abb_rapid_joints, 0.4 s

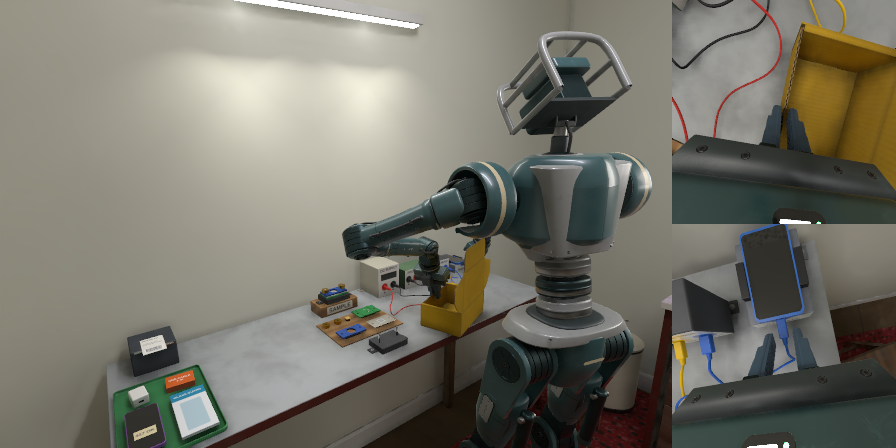R joints 60 26 -76 48 -115 44 9, 671 -242 52, 47 11 -87, 26 -97 1, 26. L joints 57 48 -92 116 -130 56 19, 383 109 74, 21 -31 -93, -83 -55 0, 10. Torso joints 494. Base. Camera -684 793 629, 93 -29 -23, -30 -95 -4
T_ROB_R: MoveAbsJ [60.3,26.4,-76.1,47.5,-115.0,43.5,8.6], vmax, fine, tool0;
T_ROB_R: g_MoveTo 25.7;
T_ROB_L: MoveAbsJ [56.9,47.7,-92.1,116.0,-129.6,55.7,19.0], vmax, fine, tool0;
T_ROB_L: g_MoveTo 9.7;
Set_torso [494.3];
Set_base [0.0,0.0,0.0];

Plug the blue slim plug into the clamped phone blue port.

T_ROB_R: MoveAbsJ [64.8,36.1,-75.6,66.0,-116.9,53.2,17.2], vmax, fine, tool0;
T_ROB_R: g_MoveTo 33.6;
T_ROB_L: MoveAbsJ [55.5,48.0,-91.6,115.9,-131.8,55.8,22.1], vmax, fine, tool0;
T_ROB_L: g_MoveTo 6.1;
Set_base [-0.1,-0.1,0.0];
